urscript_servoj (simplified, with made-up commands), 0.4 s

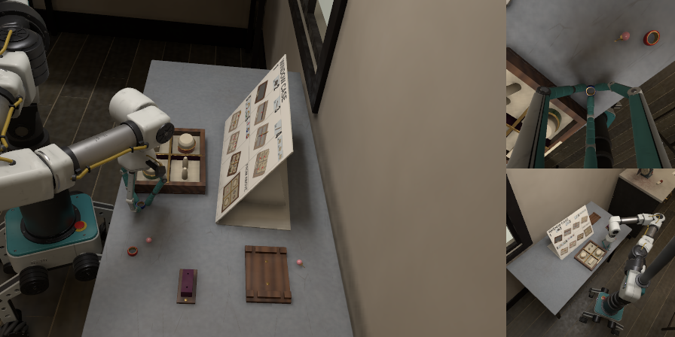R joints 95 110 -97 136 -96 85 30, 252 -392 832, 0 0 -100, -100 6 0, 19, tips 0 -16 199, 14 8 199, -14 8 199. Torso joints 277. Base. Camera 124 -1174 1707, 36 64 -68, 92 -38 12
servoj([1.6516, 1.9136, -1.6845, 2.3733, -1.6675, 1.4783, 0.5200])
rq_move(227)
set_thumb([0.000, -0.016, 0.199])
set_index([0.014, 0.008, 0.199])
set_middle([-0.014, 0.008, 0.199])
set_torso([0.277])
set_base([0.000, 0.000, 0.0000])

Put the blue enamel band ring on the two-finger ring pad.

servoj([1.6896, 1.8703, -1.5565, 2.3688, -1.5568, 1.6008, 0.5587])
rq_move(249)
set_thumb([0.000, -0.010, 0.197])
set_index([0.006, 0.004, 0.196])
set_middle([-0.006, 0.004, 0.196])
set_base([0.000, 0.000, -0.0002])
